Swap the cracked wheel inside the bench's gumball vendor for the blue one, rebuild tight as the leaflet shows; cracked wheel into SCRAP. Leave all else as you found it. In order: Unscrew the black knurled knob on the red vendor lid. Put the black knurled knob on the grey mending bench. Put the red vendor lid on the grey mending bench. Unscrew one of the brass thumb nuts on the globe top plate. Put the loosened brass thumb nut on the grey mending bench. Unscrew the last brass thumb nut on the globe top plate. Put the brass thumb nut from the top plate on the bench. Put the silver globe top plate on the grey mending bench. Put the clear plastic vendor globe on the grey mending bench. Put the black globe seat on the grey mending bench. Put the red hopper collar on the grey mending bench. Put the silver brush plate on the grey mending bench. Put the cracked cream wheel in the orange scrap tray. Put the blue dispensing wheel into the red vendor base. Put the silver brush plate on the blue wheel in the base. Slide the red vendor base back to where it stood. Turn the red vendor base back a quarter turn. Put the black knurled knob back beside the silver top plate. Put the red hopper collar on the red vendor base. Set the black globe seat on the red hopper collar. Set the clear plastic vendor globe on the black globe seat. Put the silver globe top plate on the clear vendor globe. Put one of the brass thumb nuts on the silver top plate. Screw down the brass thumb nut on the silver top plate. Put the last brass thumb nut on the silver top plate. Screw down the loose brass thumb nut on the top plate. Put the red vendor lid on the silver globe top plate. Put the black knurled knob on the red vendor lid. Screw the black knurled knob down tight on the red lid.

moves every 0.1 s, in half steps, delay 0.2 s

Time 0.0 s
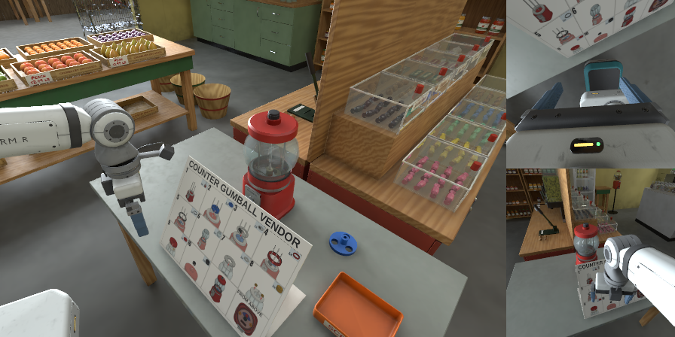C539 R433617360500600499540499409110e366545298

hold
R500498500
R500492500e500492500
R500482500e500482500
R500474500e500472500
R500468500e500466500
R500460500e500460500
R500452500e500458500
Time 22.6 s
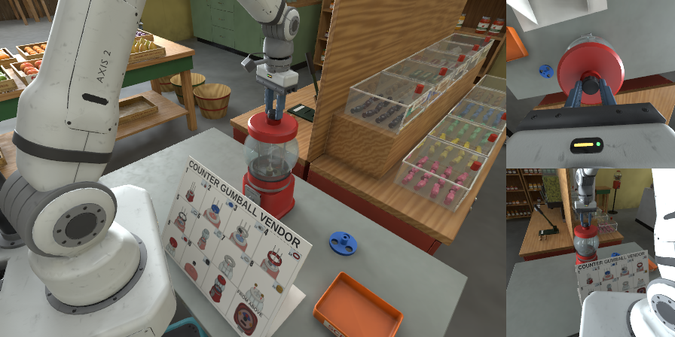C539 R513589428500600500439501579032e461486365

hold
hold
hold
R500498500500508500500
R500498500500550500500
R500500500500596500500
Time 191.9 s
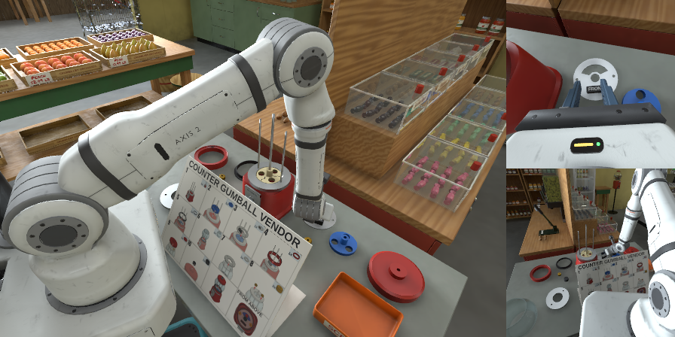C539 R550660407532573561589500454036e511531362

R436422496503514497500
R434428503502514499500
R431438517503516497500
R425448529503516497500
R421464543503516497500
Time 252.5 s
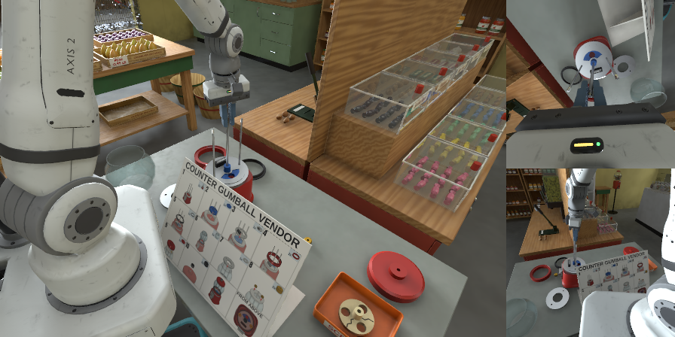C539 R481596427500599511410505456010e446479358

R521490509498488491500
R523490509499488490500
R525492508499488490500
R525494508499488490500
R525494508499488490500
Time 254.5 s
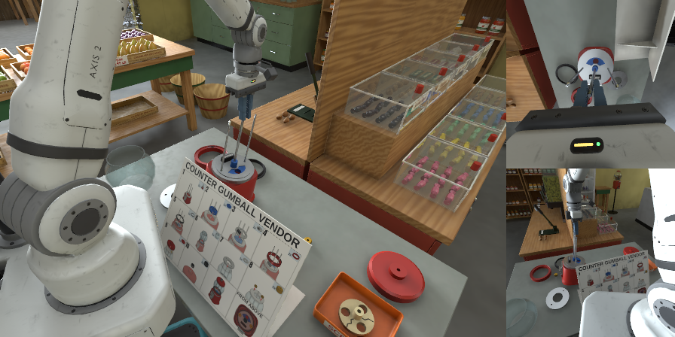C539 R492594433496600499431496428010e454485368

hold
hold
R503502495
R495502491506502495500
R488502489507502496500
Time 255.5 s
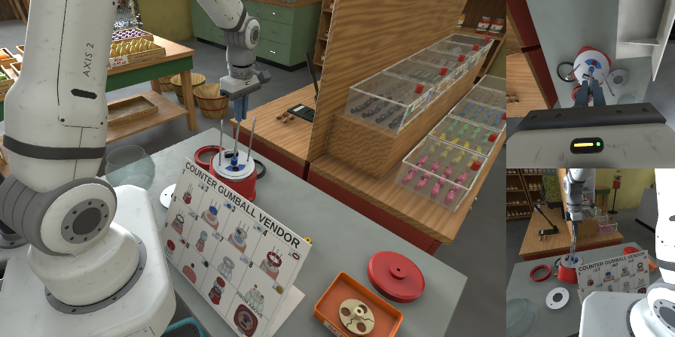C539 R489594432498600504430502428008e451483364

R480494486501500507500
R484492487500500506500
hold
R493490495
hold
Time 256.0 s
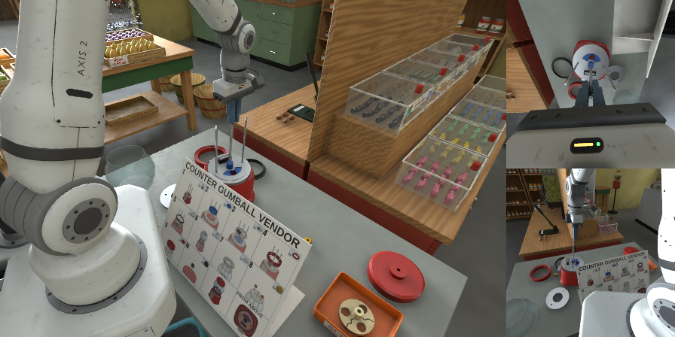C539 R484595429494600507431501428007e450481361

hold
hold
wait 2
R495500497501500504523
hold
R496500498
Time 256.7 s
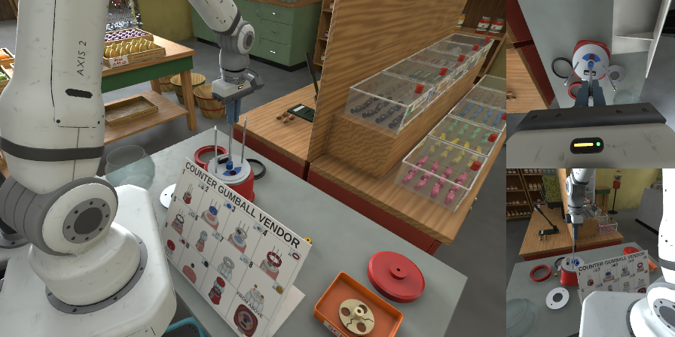C539 R484595429494600508430502429008e449481361

R496500498498498501500
R499502498
hold
hold
hold
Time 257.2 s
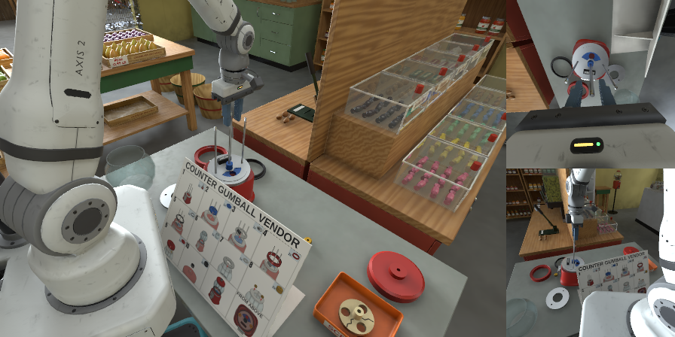C539 R483595429494599508430501428031e449481361

R500486497
R500468497500500503500
R502446496
R502436499498500501519
R492450509497496497500
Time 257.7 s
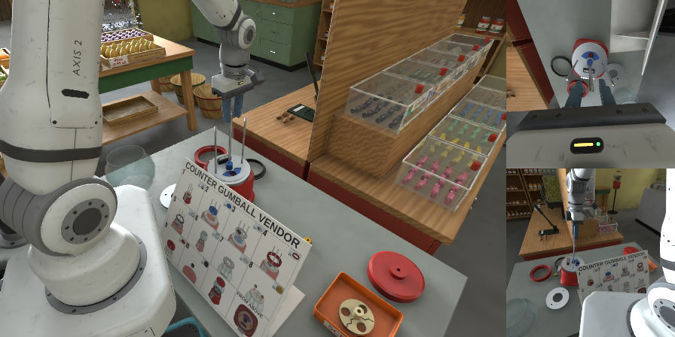C539 R483591428492599508430500428031e449480360

R480476522496492495500
R461502544494486492500
R447522558491480489500
R435544556491478489500
R431562543491480489500
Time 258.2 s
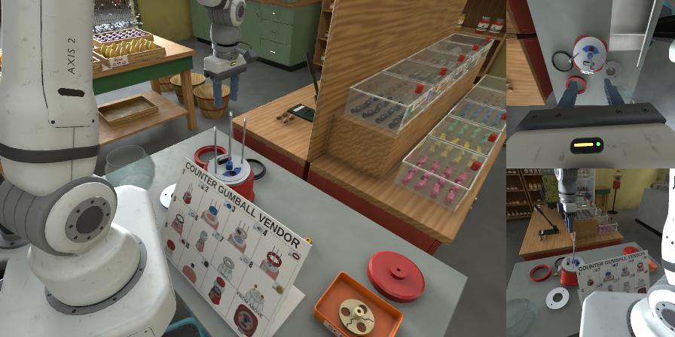C539 R478583435496600503436500423050e445479359

R434576522494484490500
R437584506495486491500
R442590497496488493500
R442592494498488494500
R442590494498488494500
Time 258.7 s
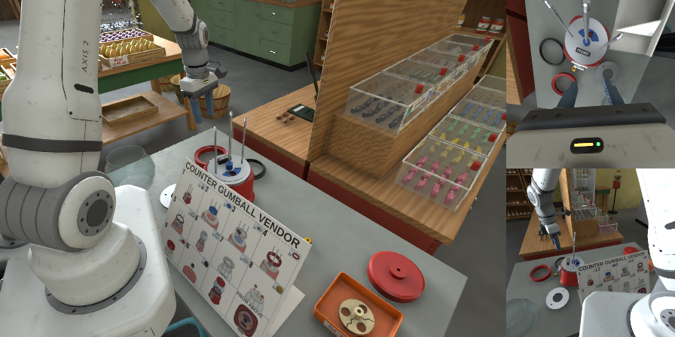C539 R460602443506600496450500414050e440485374

R442590494496490493500
R445592494496488493500
R452596496498486491500
R465600499495482488500
R479602503494480487500
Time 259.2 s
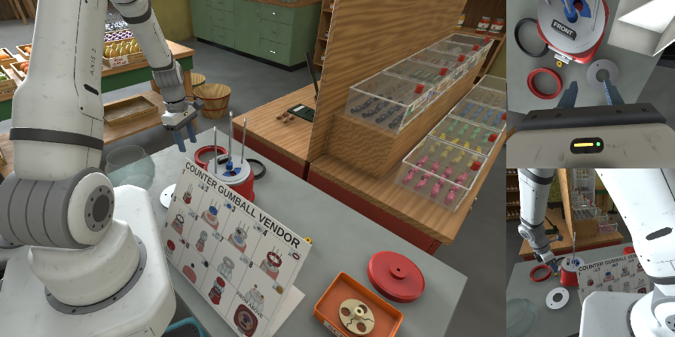C539 R445628442514599494460500408050e433494388

R495596507495478485500
R509584508498478486500
R512560505498484488500
R510536505499490493500
R505516503
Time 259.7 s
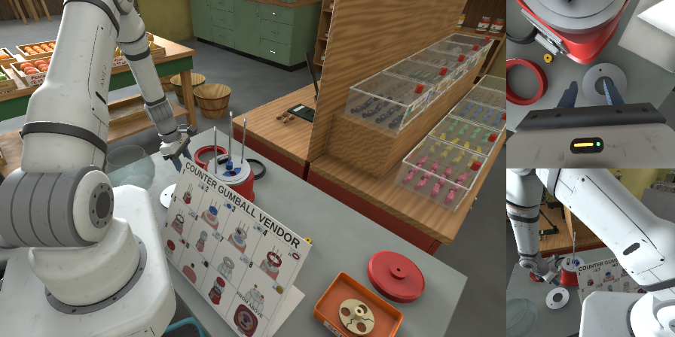C539 R443653443528596494477500403050e427512405

hold
R502498499500500500500
hold
hold
R500500500
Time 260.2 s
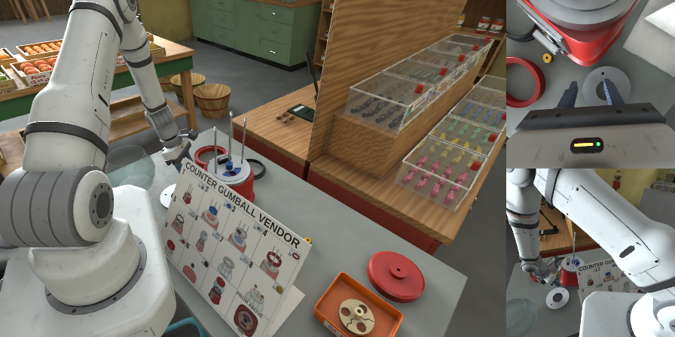C539 R444656444530595494480500402050e427516408

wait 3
R510506499500498500494
R521514497500496500500
R533522496500494500500
R539524496500492500500
R533518496
R526510496500498500500
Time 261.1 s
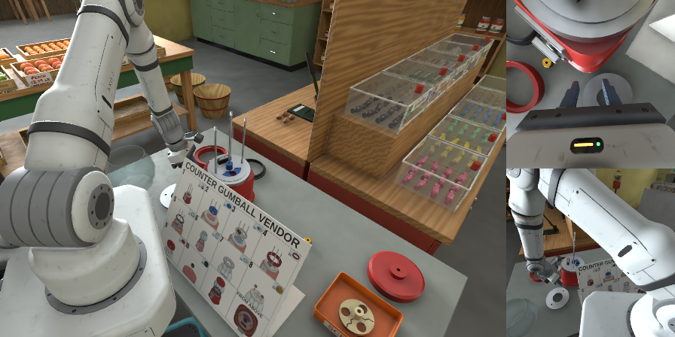C539 R449659443530595495484500401044e429518409

R522504495
R520500496
R520498496
R520498496
R523500496
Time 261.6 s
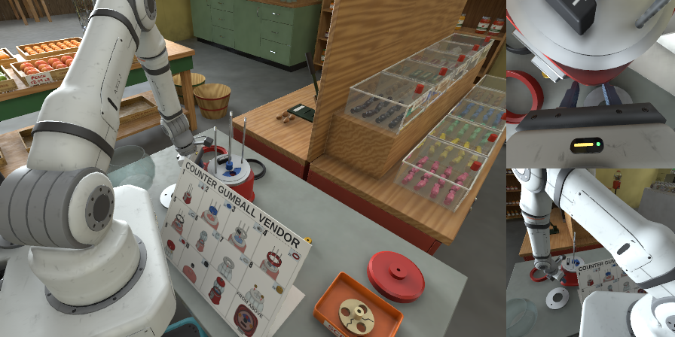C539 R456662442530595496486500401044e435520410

R530500495
R532502494
R532500494
R529500494
R529500494
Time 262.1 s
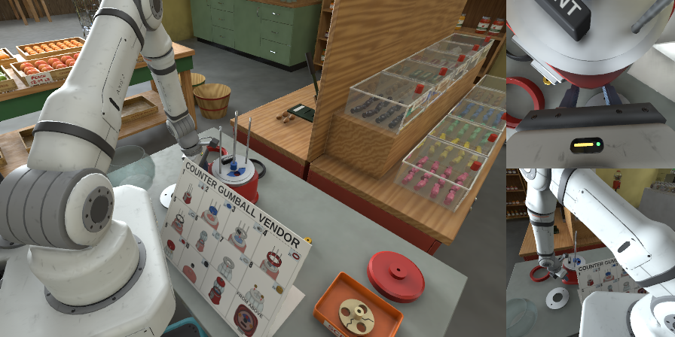C539 R460661441529596496485500401044e438520409

R529500494
R530500493
R530500493
R529500491
R529500491
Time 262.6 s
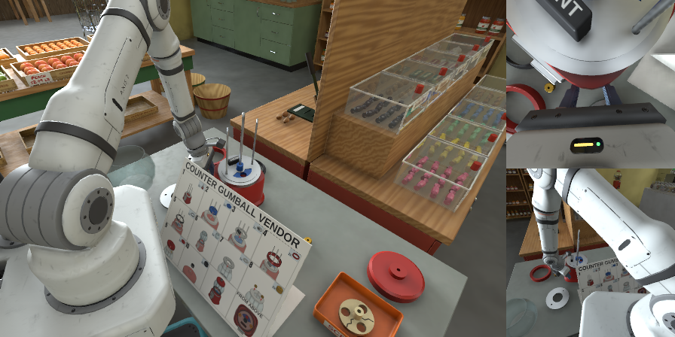C539 R466661440529596496486501401045e442519409

R528500492
hold
hold
hold
hold
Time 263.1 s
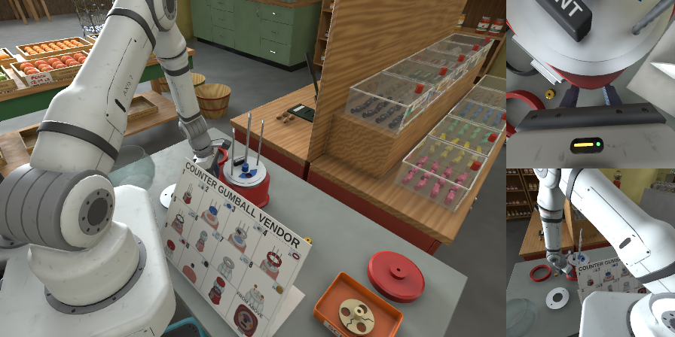C539 R470661439529596496486501401045e445519408

hold
R499498498
R488492502497502497490
R483478504499504498500
R482464507
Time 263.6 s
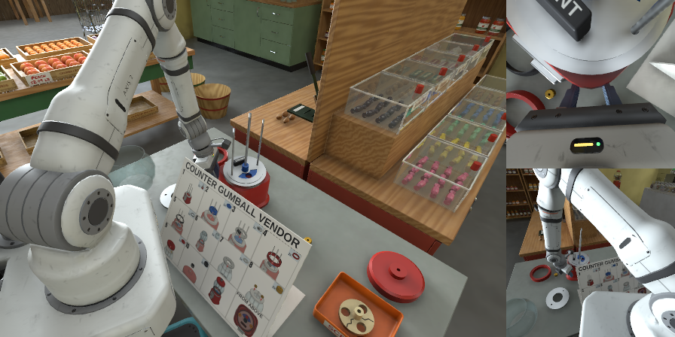C539 R469661439530595496486500401044e445519408

R493456504
R500458500
R509470498
R516486494
R519496494
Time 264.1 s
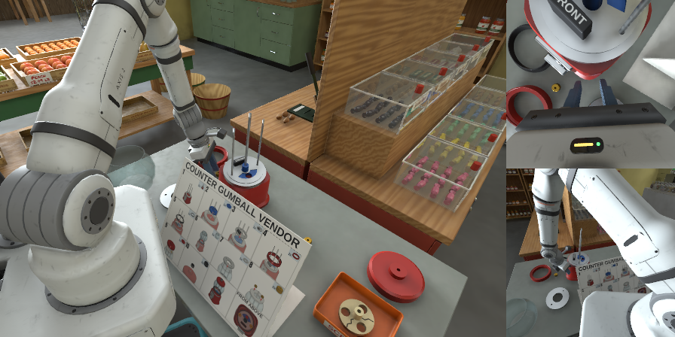C539 R467652440530595495484500401035e442513404

R519498494
R518496493
R518492493
R519490494
R525490492
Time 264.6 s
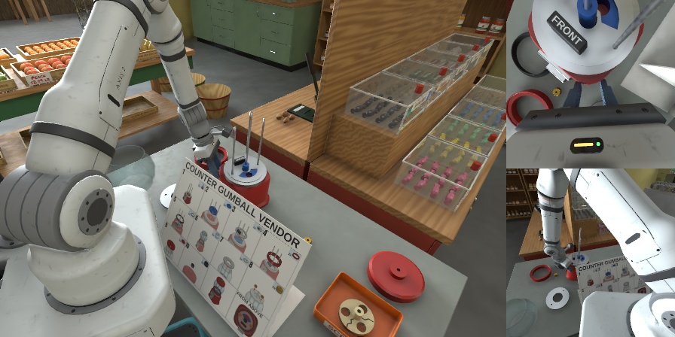C539 R471650438530595495484500401035e445511402

R529492491
R529492491
R528496492
R530500493
R535502491
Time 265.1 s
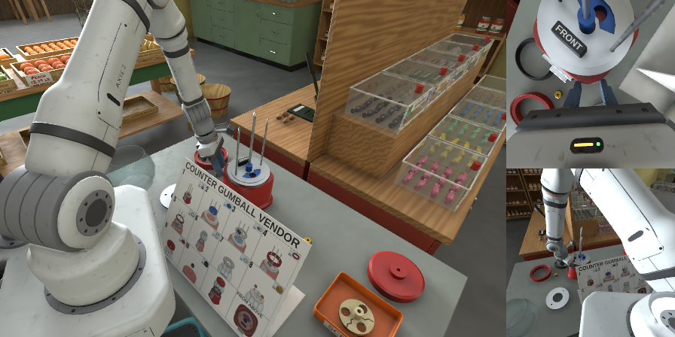C539 R474647437529596495484500401035e447508400

R536502490
R535502489
R533500490
R533500490
R533502490
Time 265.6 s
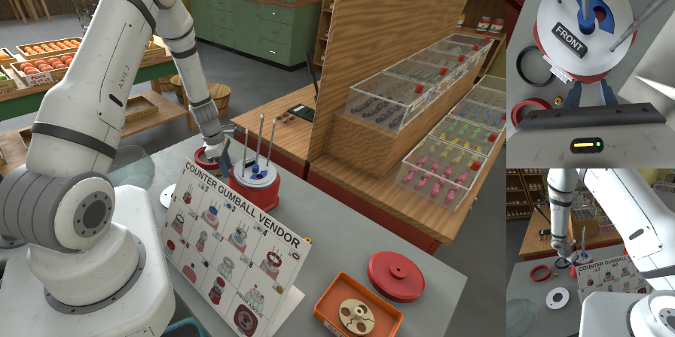C539 R480647435529596495484500401035e450508398

R532502491
R529502491
R523502493
hold
hold
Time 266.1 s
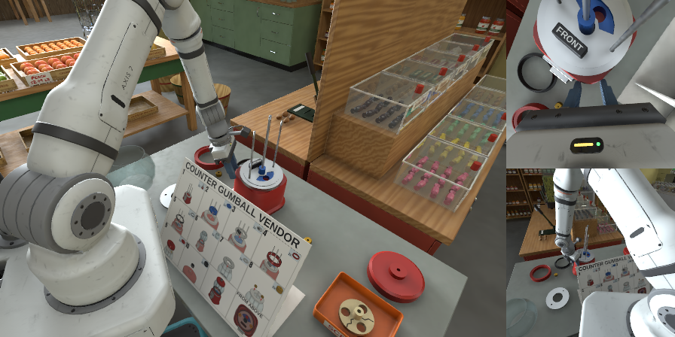C539 R485647433529596496485500401035e454508397

hold
hold
R519500494
R523500491
R528500489
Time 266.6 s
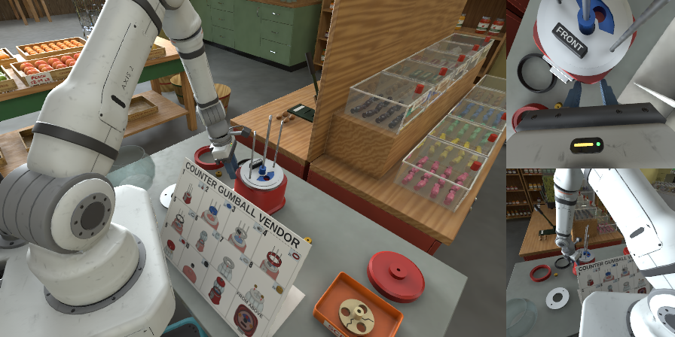C539 R485647433529596496485500401036e454508397

R528500489499502496500
R527500488
R527500488
R528500487
R527500488
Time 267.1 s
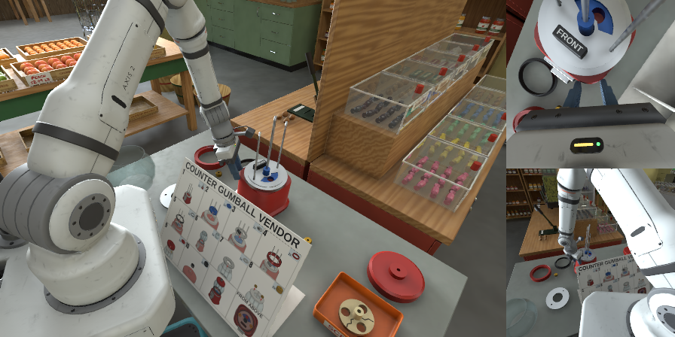C539 R488646431529595496485501401035e456507396

R527500488
R527500488
R527500488
R524500488
R519500492
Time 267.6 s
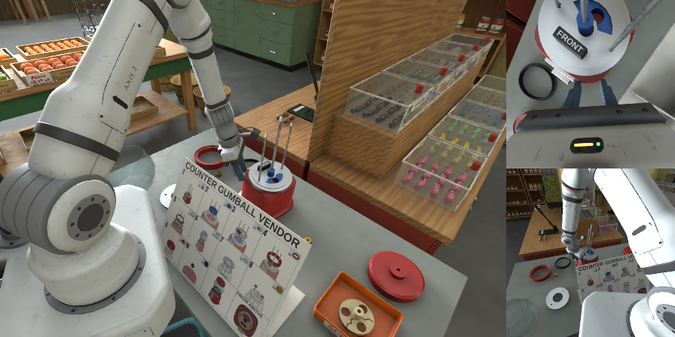C539 R492646430529595496485501401035e458507394

hold
hold
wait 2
R505500496
R493496498499502498505
R479488500499504498500
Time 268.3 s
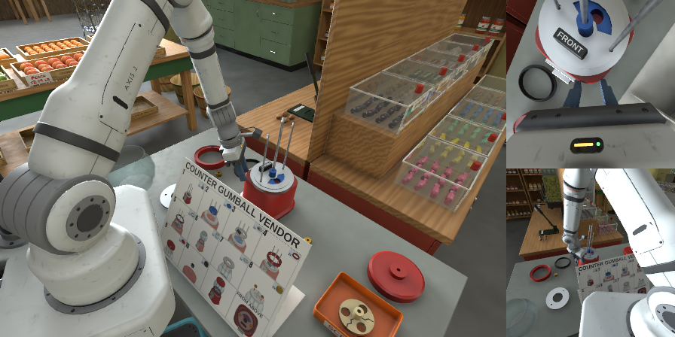C539 R493645429529596496485500401035e459507394

R471474503500506500500
R486452502501510504500
R507432496501514507500
R519416494502518512500
R520406496503522513500
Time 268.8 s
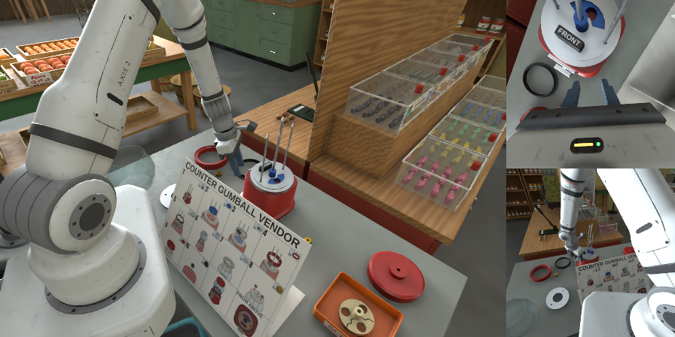C539 R489637429527596494479500402040e455502391

R522400495503522513500
R520400493503522513500
R522400495505522512500
R522402495505522512500
R522402495505522512500
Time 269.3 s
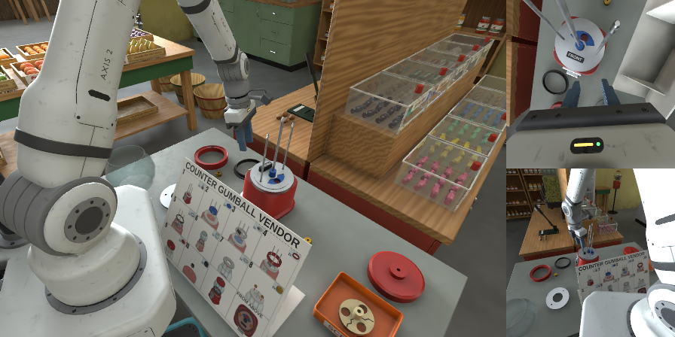C539 R495612427514599494460500408040e455489375

R523402496505522512500
R527404495508524512500
R536410493509526513500
R551432488509528513500
R564460485509528513500
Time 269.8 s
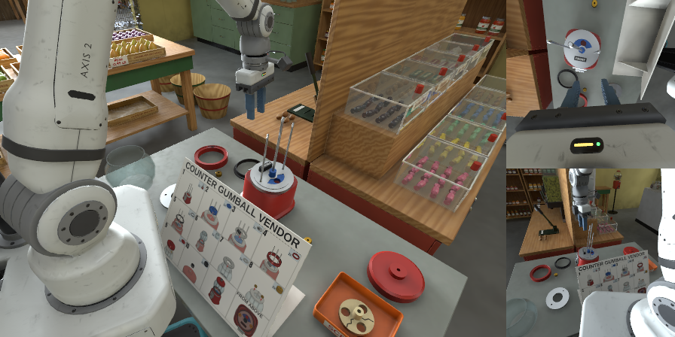C539 R501585425502600498441500419040e453482362

R571492484509524511500
R568512484509520508500
R551518488507514505500
R530514493503510503500
R513506497
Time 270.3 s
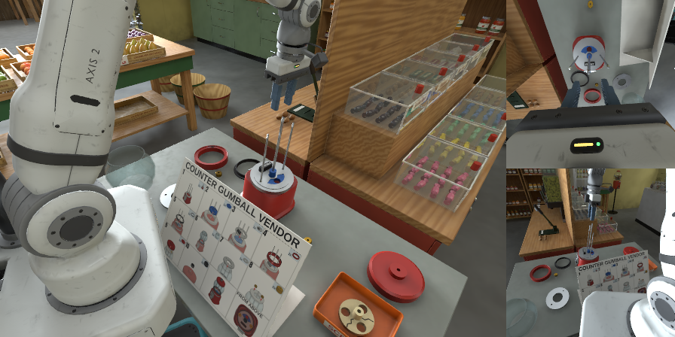C539 R518579421492599507425499434040e461483358

R503502497
hold
R500500500
hold
hold
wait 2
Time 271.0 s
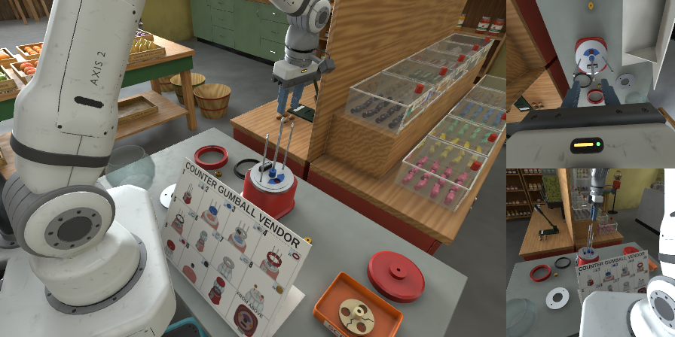C539 R521581421492599508423499436040e464485358

hold
R496510498500500500508
R493520498502500499500
R490530498
R490538498
R493542498499500498500
R496544501
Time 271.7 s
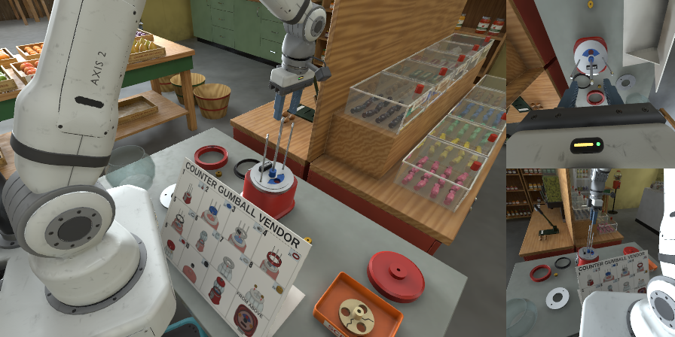C539 R519586420492599509423500436048e464485359

R495544504
R495546504
R497544503
R497544503
R497536503
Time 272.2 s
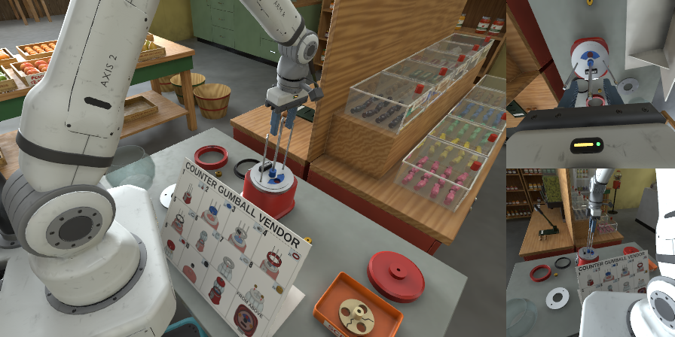C539 R518598421493599508423500436048e467488362

R496528501502500499529
R497514500
R500504500
hold
hold
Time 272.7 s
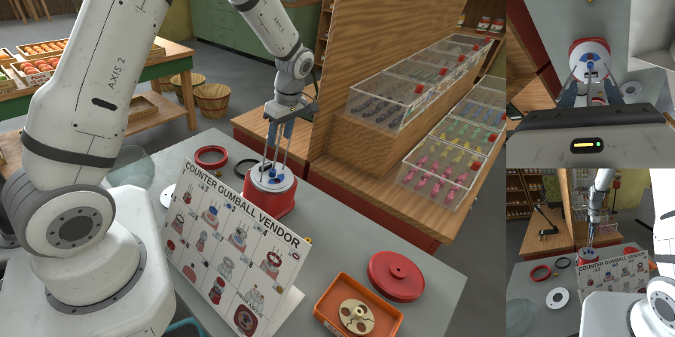C539 R517606421493599509423501436055e469490365

hold
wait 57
R499498498498500501500
R501498502497500503500
R508498506497500505500
R513496510494498508500
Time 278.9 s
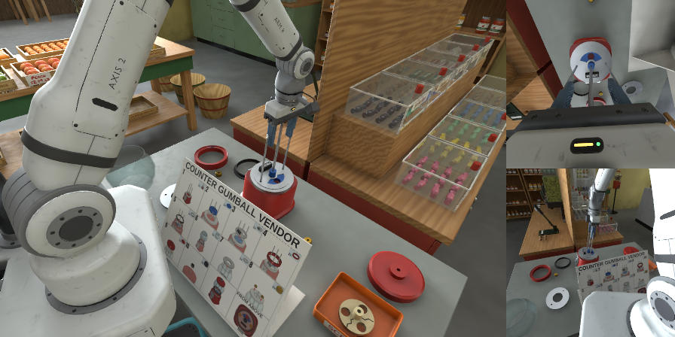C539 R518606422494599509423501436065e469490365

R519496510494498508500
R521496509495500510500
R521498509495500510500
R521498509495498510500
R521498506495496510500
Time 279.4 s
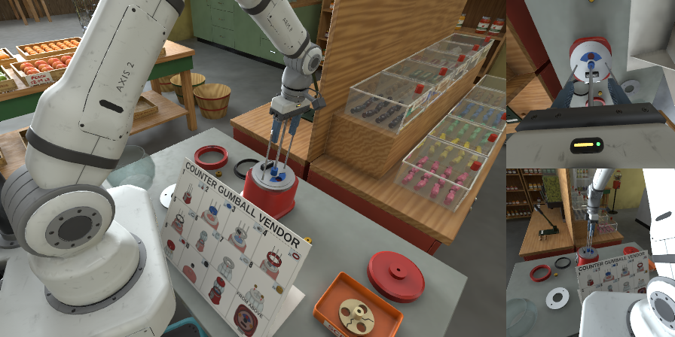C539 R521605425489599505424495435065e473494368

R516500500495488507500
R510500494497482505500
R508500491498478504500
R508500488498478504500
R508500488500478503500
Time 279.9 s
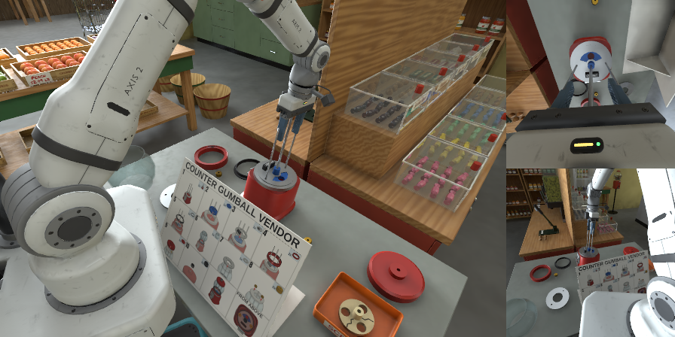C539 R524604426485599500432490428065e476497371

R507500489498480501500
R508500491497480503500
R509500492497480503500
R511500491497480503500
R511500491497478503500
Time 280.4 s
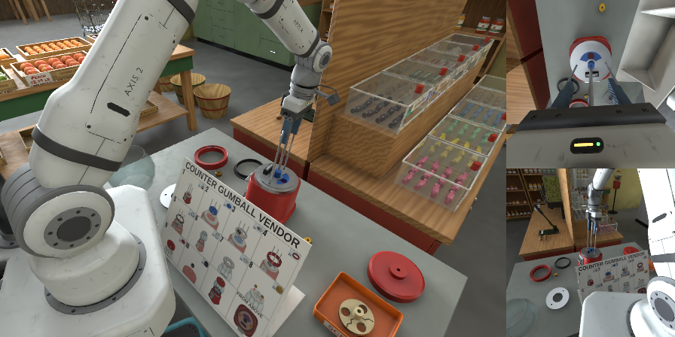C539 R524604423484599497448489415065e477498371

R509500492497478503500
R509500492497480503500
R509500492497480500500
R509500492497480500500
R510500494496482501500
